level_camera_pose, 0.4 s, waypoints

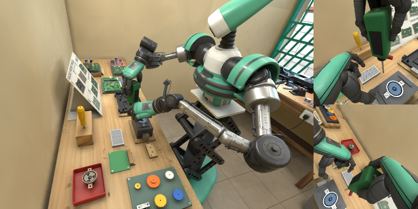R -69 368 641, 0 100 -1, -63 0 -78, 36, tips 16 19 124, 23 70 125, 8 70 124, -10 43 56, -22 42 51. L -30 462 585, -16 90 42, 99 12 11, 44, tips 15 -6 120, 15 -88 121, 6 -43 75, -10 -40 66, -22 -39 60. Base. Camera 630, 7 55 83, 99 -12 0
R483592410500600499437500422036t500500500i500500500m500500500r500500500l500500500 L492615396484590542599512511044t500500500i500500500m500500500r500500500l500500500 B500500500

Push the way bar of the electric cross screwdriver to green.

R495590408501600497424498436021t504537487i499481494m498484494r500499500 L500620390484596523598518491044i500501500m500500499l501500500
